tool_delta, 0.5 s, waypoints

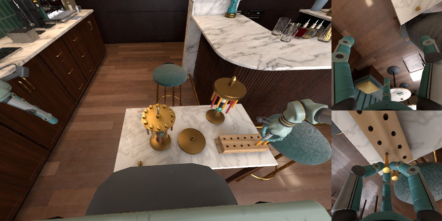R 549 617 323, 0 100 0, 85 0 53, 13, tips 0 -15 146, 13 7 146, -13 7 146. L -417 296 208, 0 100 0, 100 0 6, 142, tips 0 82 147, 71 -41 147, -71 -41 147. Base. Camera 756, 0 76 65, 100 0 0

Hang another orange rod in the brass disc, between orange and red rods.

R526470381500500499487t500511494i484491490m515491491 L499500500500500500500 B500500500
